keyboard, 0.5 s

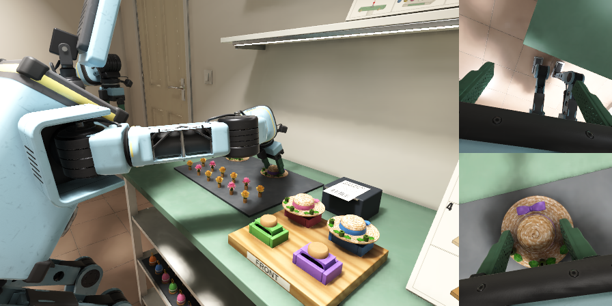R 172 376 980, 34 90 26, 61 0 -79, 66. L -453 202 1071, 0 100 0, 73 0 -69, 110. Base. Camera 407, 0 31 95, 100 0 0

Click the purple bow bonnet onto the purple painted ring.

R> r12 x26
